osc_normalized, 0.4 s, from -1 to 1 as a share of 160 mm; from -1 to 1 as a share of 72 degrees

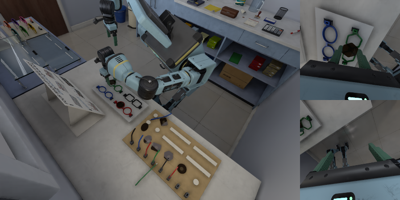R 401 -279 204, 0 0 -100, 0 -100 0, 110. L 523 -44 65, 0 1 -100, -94 -33 0, 45. Base. Camera 702 662 793, -35 -49 -80, -85 52 6

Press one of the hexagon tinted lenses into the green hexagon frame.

[0.000, 0.000, 0.000, 0.000, 0.000, 0.000, -1.00, 0.017, -0.108, -0.004, 0.000, 0.002, -0.025, 0.27, 0.000, 0.000, 0.000]
